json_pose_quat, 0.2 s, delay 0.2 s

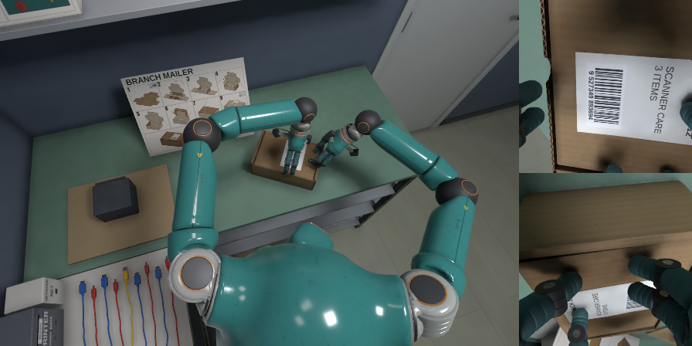R 493 -52 99, -1 48 -87, -98 17 10, 35, tips 0 -27 145, 12 25 146, -12 25 146. L 470 27 101, -10 2 -99, 98 -17 -10, 106, tips 0 67 144, 12 -56 147, -12 -56 147. Base. Camera -42 102 959, 46 4 -89, 11 -99 1
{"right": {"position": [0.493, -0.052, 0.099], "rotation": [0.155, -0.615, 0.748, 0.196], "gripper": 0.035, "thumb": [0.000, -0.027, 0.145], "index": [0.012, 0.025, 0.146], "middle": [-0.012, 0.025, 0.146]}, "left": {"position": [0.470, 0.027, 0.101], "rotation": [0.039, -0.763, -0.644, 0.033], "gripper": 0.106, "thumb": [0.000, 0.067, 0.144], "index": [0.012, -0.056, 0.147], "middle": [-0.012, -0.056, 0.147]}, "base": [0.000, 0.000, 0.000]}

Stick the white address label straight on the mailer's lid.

{"right": {"position": [0.492, -0.053, 0.092], "rotation": [0.146, -0.614, 0.750, 0.200], "gripper": 0.042, "thumb": [0.000, -0.033, 0.148], "index": [0.012, 0.025, 0.147]}, "left": {"position": [0.480, 0.026, 0.115], "rotation": [0.013, -0.765, -0.644, 0.012], "gripper": 0.069, "thumb": [0.000, 0.048, 0.146], "index": [0.012, -0.035, 0.147], "middle": [-0.012, -0.037, 0.147]}}
